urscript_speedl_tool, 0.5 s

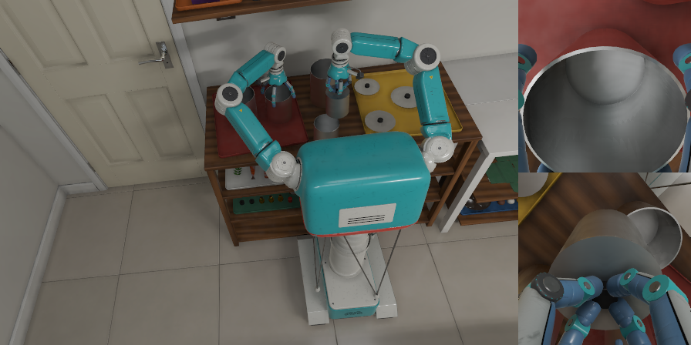R 199 1013 1124, 1 100 0, -100 1 -6, 12, tips 0 -11 121, 12 0 121, 0 14 122, -14 0 123. L -38 1131 1258, 0 100 -1, -96 0 28, 126, tips 0 71 123, 70 0 123, 0 -71 123, -70 0 123. Base. Camera 1267, -9 80 59, 99 11 0

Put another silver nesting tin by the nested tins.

speedl(in_tool([0.086, 0.074, 0.011, 0.00, 0.00, 0.00]), a=5) # right
rq_move(255) # right
set_thumb([0.000, 0.000, 0.000]) # right
set_index([0.000, 0.000, 0.000]) # right
set_middle([0.000, 0.000, 0.000]) # right
set_ring([0.000, 0.000, 0.000]) # right
speedl(in_tool([0.000, 0.000, 0.000, 0.00, 0.00, 0.00]), a=5) # left
rq_move(0) # left
set_thumb([0.000, 0.000, 0.000]) # left
set_index([0.000, 0.000, 0.000]) # left
set_middle([0.000, 0.000, 0.000]) # left
set_ring([0.000, 0.000, 0.000]) # left
set_base([0.000, 0.000, 0.000])
